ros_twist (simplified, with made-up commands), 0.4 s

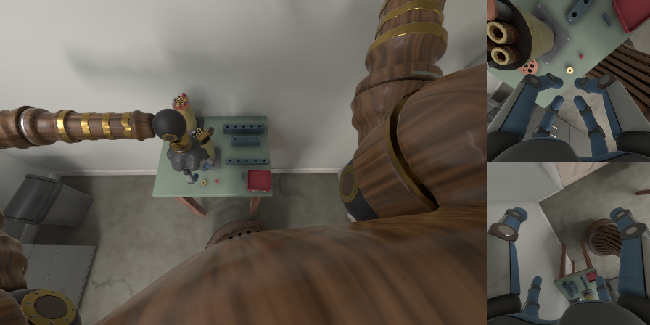R 108 -751 427, 0 0 -100, 0 100 0, 195, tips 0 -110 179, 109 0 179, 0 109 179, -109 0 179. L 428 42 166, 1 0 -100, -35 -94 0, 38, tips 0 29 179, 29 0 179, 0 -29 179, -29 0 178. Base. Camera 93 -26 829, 40 -16 -90, -37 -93 0

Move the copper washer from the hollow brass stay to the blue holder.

right_twist: {linear: {x: 0.000, y: 0.000, z: 0.000}, angular: {x: 0.00, y: 0.00, z: 0.00}}
right_gripper: {position: 0.195}
right_thumb: {thumb_x: 0.000, thumb_y: 0.000, thumb_z: 0.000}
right_index: {index_x: 0.000, index_y: 0.000, index_z: 0.000}
right_middle: {middle_x: 0.000, middle_y: 0.000, middle_z: 0.000}
right_ring: {ring_x: 0.000, ring_y: 0.000, ring_z: 0.000}
left_twist: {linear: {x: 0.091, y: -0.074, z: 0.185}, angular: {x: 0.00, y: 0.00, z: 0.00}}
left_gripper: {position: 0.038}
left_thumb: {thumb_x: 0.000, thumb_y: 0.000, thumb_z: 0.000}
left_index: {index_x: 0.000, index_y: 0.000, index_z: 0.000}
left_middle: {middle_x: 0.000, middle_y: 0.000, middle_z: 0.000}
left_ring: {ring_x: 0.000, ring_y: 0.000, ring_z: 0.000}
cmd_vel: {linear: {x: 0.000, y: 0.000}, angular: {z: 0.000}}
